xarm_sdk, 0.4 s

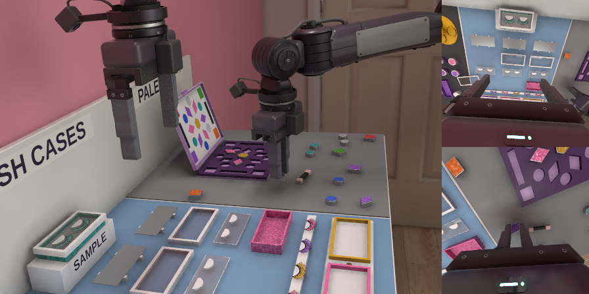R 362 -84 41, 0 0 -100, -31 -95 0, 18. L 469 202 208, 0 0 -100, 0 -100 0, 110. Base. Camera 212 715 391, 29 -89 -35, -96 -29 -7
right.set_servo_cartesian([361.6, -84.5, 40.5, 180.0, 0.3, -17.9])
right.set_gripper_position(138)
left.set_servo_cartesian([469.1, 201.9, 208.3, 179.9, 0.1, 0.0])
left.set_gripper_position(850)
base.move(0.0, 0.0, 0.0)

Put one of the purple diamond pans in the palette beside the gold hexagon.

right.set_servo_cartesian([419.2, -173.2, 40.7, 179.8, -0.1, -4.5])
right.set_gripper_position(92)
left.set_servo_cartesian([469.4, 201.8, 208.1, 179.9, 0.1, 0.0])
base.move(0.0, -0.1, 0.0)
